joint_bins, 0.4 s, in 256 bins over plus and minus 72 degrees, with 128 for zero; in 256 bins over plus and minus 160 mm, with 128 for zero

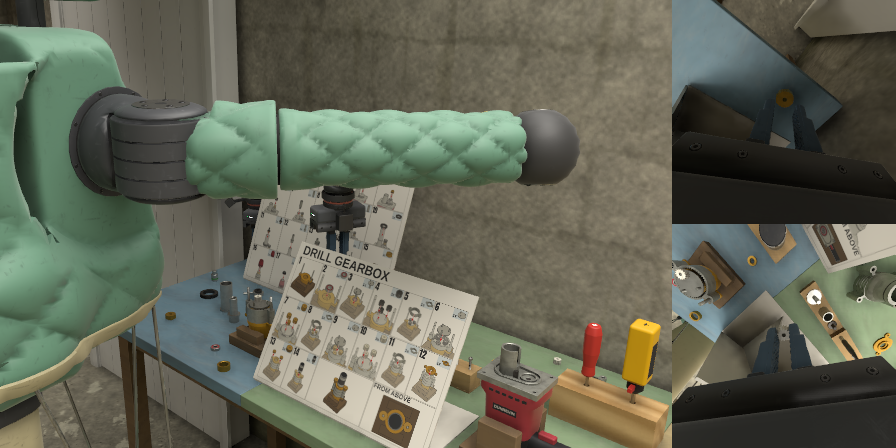R joints 91 50 -107 125 80 -77 19, 610 -172 217, 0 0 -100, 84 -54 0, 15. L joints 69 39 -87 72 -103 75 -39, 912 314 49, 0 0 -100, 96 28 0, 25. Torso joints 747. Base. Camera -545 -955 762, 78 53 -32, 57 -82 1

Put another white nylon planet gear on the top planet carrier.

124 112 129 130 125 127 147 0 128 128 128 128 128 128 128 57 127 128 128 128
